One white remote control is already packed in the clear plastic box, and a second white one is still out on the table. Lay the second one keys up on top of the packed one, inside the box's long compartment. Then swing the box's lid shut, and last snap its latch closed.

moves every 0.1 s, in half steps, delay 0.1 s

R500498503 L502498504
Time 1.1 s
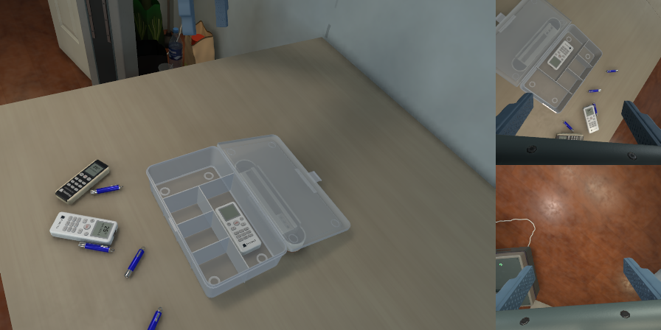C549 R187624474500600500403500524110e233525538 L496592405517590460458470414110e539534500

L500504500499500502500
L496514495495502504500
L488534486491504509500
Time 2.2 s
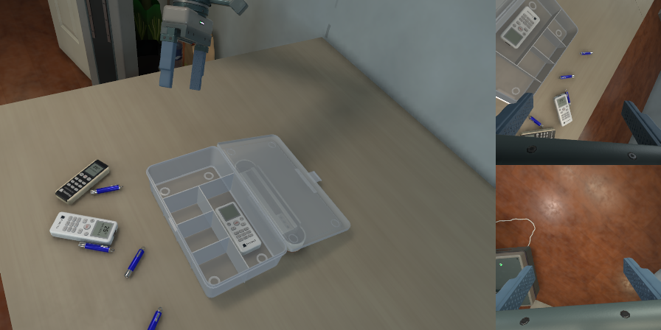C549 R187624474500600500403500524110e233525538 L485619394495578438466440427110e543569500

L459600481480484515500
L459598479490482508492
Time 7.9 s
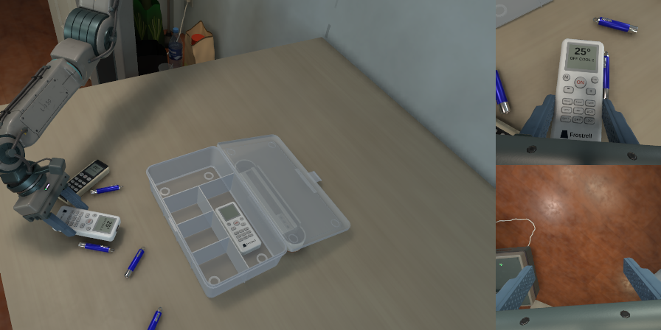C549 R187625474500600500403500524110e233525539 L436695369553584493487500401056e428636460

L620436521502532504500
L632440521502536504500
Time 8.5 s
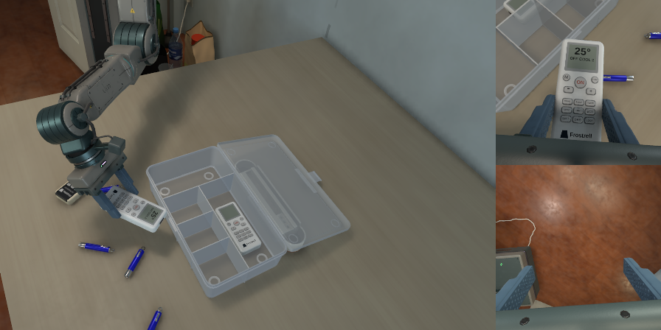C549 R187624474500600500403500524110e233525539 L463681373547586480461500408056e453646473

L636442522500538500500
L636442522498538499500
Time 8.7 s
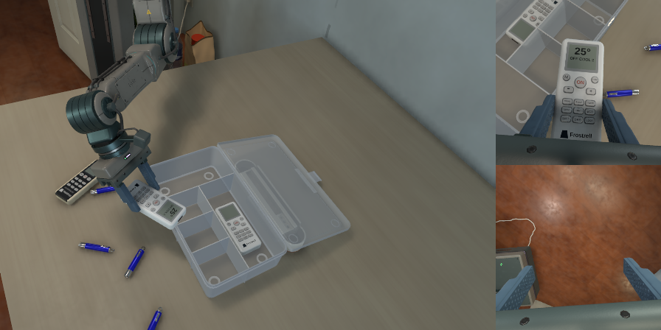C549 R187624474500600500403500524110e233525539 L474677375544586476452500412056e464647476

L636442522498538499500
L633450523498538499500
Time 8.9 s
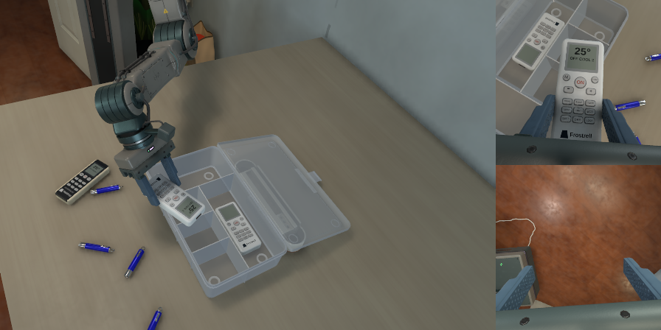C549 R187624474500600500403500524110e233525539 L484673376541586471443500418056e477645480

L629462522498538499500
L620490521497536498500
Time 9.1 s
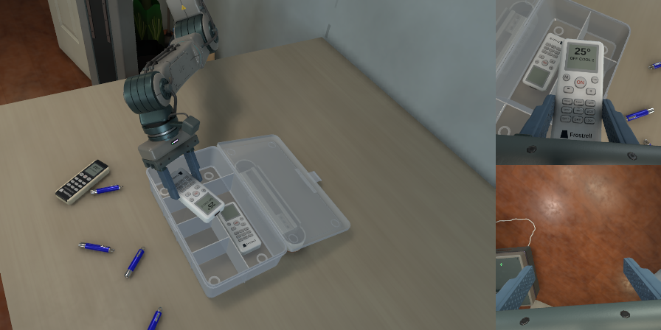C549 R187624474500600500403500524110e233525539 L495669378538586467435500424056e490641484

L609518518495536497500
L592548515495534497500
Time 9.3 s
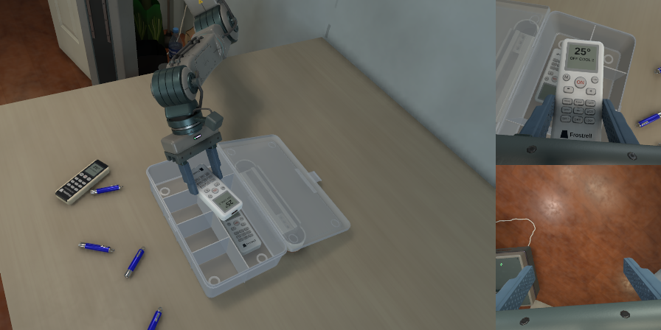C549 R187624474500600500403500524110e233525539 L505667379535586462427500431056e501636488

L574564513495530497500
L553562508497524498500
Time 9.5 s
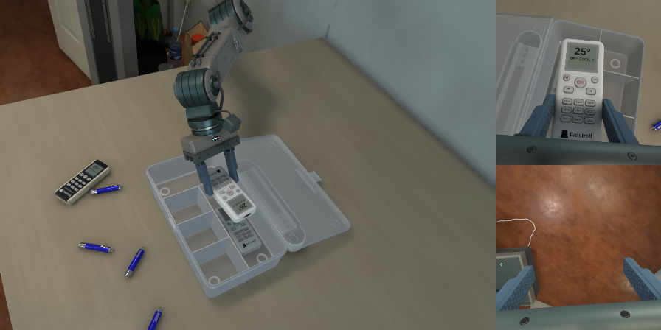C549 R187624474500600500403500524110e233525538 L513670381532585458421500439056e509632493

L537548506497516498500
L521528505498510499500
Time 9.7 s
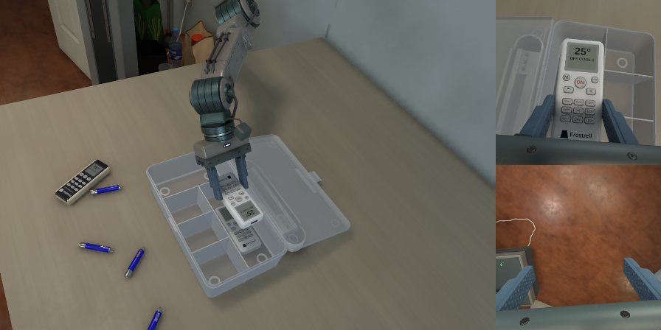C549 R187624474500600500403500524110e233525538 L518676381529584455417500445056e512631496

hold
hold
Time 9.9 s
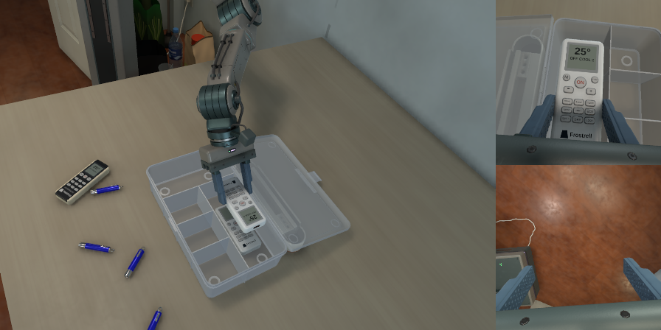C549 R187624474500600500403500524110e233525538 L519678381528584454415500447056e513630497

hold
hold
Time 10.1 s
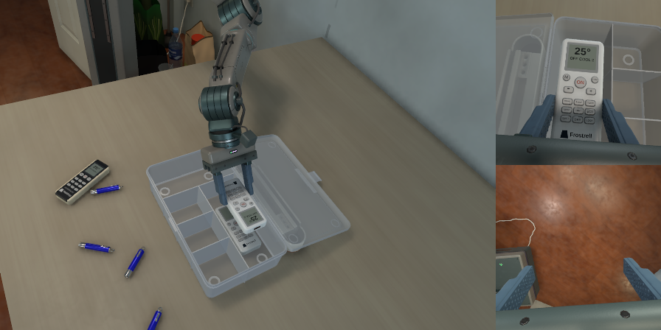C549 R187624474500600500403500524110e233525538 L520679382528584453414500448056e513630498

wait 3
L497498500
hold
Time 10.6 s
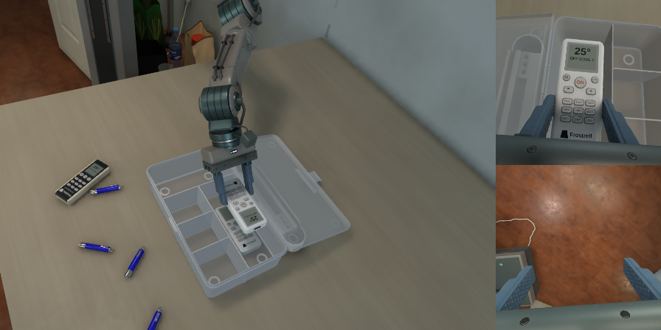C549 R187624474500600500403500524110e233525538 L520679382528584453414500448056e513630498

hold
hold
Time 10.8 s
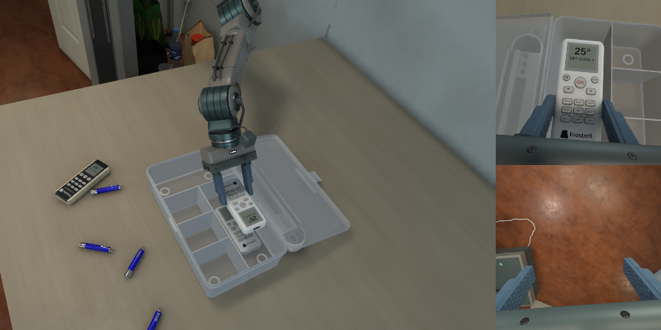C549 R187624474500600500403500524110e233525538 L520680382528584453414500448056e513631498

hold
L500502500
L500508500
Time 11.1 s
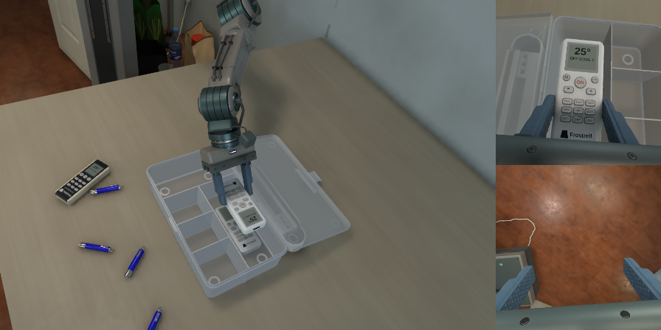C549 R187624474500600500403500524110e233525538 L520680382528584453414500448056e513631498

L498520499
L498532499
